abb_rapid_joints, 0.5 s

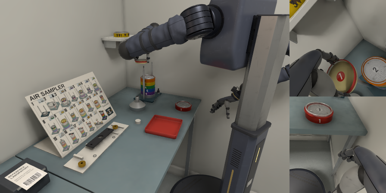R joints -57 25 -6 115 25 -18 15, 150 -201 -13, -7 37 -93, 100 -3 -8, 96, tips 15 -12 123, 21 106 124, 4 106 125, -13 107 122, -28 104 102. L joints 66 24 -67 99 32 -97 75, 592 83 299, -1 1 -100, -97 -25 0, 83, tips 15 -1 125, 24 -99 126, 6 -98 125, -10 -43 56, -22 -41 51. Torso joints 844. Camera -404 827 572, 73 -56 -40, -61 -79 -1
T_ROB_R: MoveAbsJ [-57.2,24.7,-6.4,114.9,25.3,-18.1,15.0], vmax, fine, tool0;
T_ROB_R: g_MoveTo 96.0;
T_ROB_R: Set_thumb [14.9,-12.1,123.1];
T_ROB_R: Set_index [21.1,105.7,124.2];
T_ROB_R: Set_middle [4.0,106.4,125.3];
T_ROB_R: Set_ring [-12.5,106.7,121.6];
T_ROB_R: Set_little [-28.2,104.4,102.2];
T_ROB_L: MoveAbsJ [65.6,23.8,-67.2,98.5,32.3,-97.4,74.6], vmax, fine, tool0;
T_ROB_L: g_MoveTo 82.8;
T_ROB_L: Set_thumb [15.5,-1.1,124.6];
T_ROB_L: Set_index [23.8,-99.5,126.1];
T_ROB_L: Set_middle [6.4,-98.4,125.1];
T_ROB_L: Set_ring [-10.1,-43.1,55.5];
T_ROB_L: Set_little [-21.9,-41.4,50.5];
Set_torso [844.2];

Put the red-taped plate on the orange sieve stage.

T_ROB_R: MoveAbsJ [-57.2,24.6,-6.4,115.0,25.2,-18.2,15.0], vmax, fine, tool0;
T_ROB_R: Set_thumb [14.9,-12.0,123.1];
T_ROB_R: Set_index [21.1,105.6,124.3];
T_ROB_R: Set_middle [3.9,106.3,125.3];
T_ROB_R: Set_ring [-12.6,106.7,121.6];
T_ROB_L: MoveAbsJ [64.0,11.3,-72.3,81.5,26.5,-87.9,74.9], vmax, fine, tool0;
T_ROB_L: g_MoveTo 67.8;
T_ROB_L: Set_thumb [15.8,-15.2,125.2];
T_ROB_L: Set_index [23.4,-96.3,126.8];
T_ROB_L: Set_middle [6.8,-87.4,125.1];
T_ROB_L: Set_ring [-10.3,-43.4,55.3];
T_ROB_L: Set_little [-21.2,-40.6,51.2];
